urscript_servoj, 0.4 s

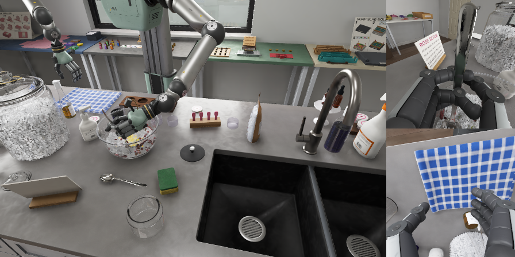R joints 100 52 -119 127 -69 -8 60, 398 -241 1057, 0 0 -100, -22 98 0, 78, tips 0 -50 145, 23 46 147, 0 46 147, -23 47 147. L joints 42 65 -75 81 9 21 158, 679 340 1067, 77 -57 -29, -59 -81 1, 0, tips 0 29 143, 23 23 117, 0 24 83, -23 25 112. Torso joints 930. Base. Camera 1113 936 1597, -69 -38 -62, -47 88 -3
servoj([1.7448, 0.8993, -2.0738, 2.2161, -1.2078, -0.1330, 1.0417]) # right
rq_move(97) # right
set_thumb([0.000, -0.050, 0.145]) # right
set_index([0.023, 0.046, 0.147]) # right
set_middle([0.000, 0.046, 0.147]) # right
set_ring([-0.023, 0.047, 0.147]) # right
servoj([0.7345, 1.1294, -1.3149, 1.4167, 0.1527, 0.3580, 2.7572]) # left
rq_move(255) # left
set_thumb([0.000, 0.029, 0.143]) # left
set_index([0.023, 0.023, 0.117]) # left
set_middle([0.000, 0.024, 0.083]) # left
set_ring([-0.023, 0.025, 0.112]) # left
set_torso([0.930])
set_base([0.000, 0.000, 0.0000])

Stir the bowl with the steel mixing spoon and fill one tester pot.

servoj([1.7446, 0.8989, -2.0738, 2.2149, -1.2076, -0.1324, 1.0409]) # right
rq_move(96) # right
set_thumb([0.000, -0.049, 0.145]) # right
set_middle([0.000, 0.047, 0.147]) # right
set_ring([-0.023, 0.046, 0.147]) # right
servoj([0.7547, 1.1955, -1.3613, 1.5340, 0.0225, 0.4144, 2.6550]) # left
set_thumb([0.000, 0.028, 0.143]) # left
set_index([0.023, 0.028, 0.108]) # left
set_middle([0.000, 0.020, 0.097]) # left
set_ring([-0.023, 0.029, 0.104]) # left
set_base([0.000, 0.000, -0.0002])
